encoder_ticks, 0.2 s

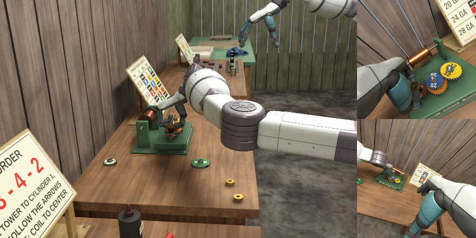R joints 39 113 27 107 106 -75 27, 618 -462 1232, 0 0 -100, 100 0 0, 119, tips 21 -14 152, 30 130 154, 6 130 155. L joints 129 3 -87 66 55 -83 74, 929 -177 928, 1 -1 -100, -98 -18 -1, 10, tips 24 -35 133, 26 -77 135, 9 -53 89. Torso joints 281. Camera 427 1154 1483, 31 -89 -34, -95 -32 -4
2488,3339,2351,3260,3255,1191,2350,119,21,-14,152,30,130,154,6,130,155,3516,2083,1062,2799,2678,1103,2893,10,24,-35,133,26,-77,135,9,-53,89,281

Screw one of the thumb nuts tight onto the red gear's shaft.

2487,3340,2351,3260,3255,1191,2350,119,21,-14,152,30,130,154,6,130,155,3512,2097,1070,2811,2685,1136,2836,0,25,-52,126,29,-60,127,9,-53,85,281
